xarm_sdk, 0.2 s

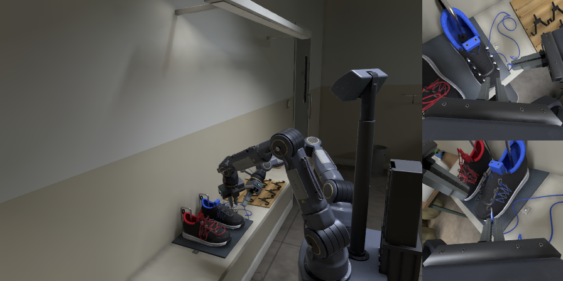R 473 -73 91, 22 67 -71, 68 -63 -38, 4. L 488 20 133, 10 -36 -93, -64 -74 22, 12. Base. Camera -37 1133 719, 48 -85 -23, -87 -48 -4
right.set_servo_cartesian([473.2, -73.0, 90.8, -151.6, -36.3, 29.4])
right.set_gripper_position(31)
left.set_servo_cartesian([488.0, 19.7, 133.1, 166.4, -17.6, -36.6])
left.set_gripper_position(93)
base.move(0.0, 0.0, 0.0)

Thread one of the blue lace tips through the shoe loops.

right.set_servo_cartesian([477.1, -73.4, 86.9, -158.4, -40.7, 40.1])
right.set_gripper_position(0)
left.set_servo_cartesian([487.5, 22.2, 130.6, 172.3, -17.5, -45.4])
base.move(0.0, -0.3, 0.0)
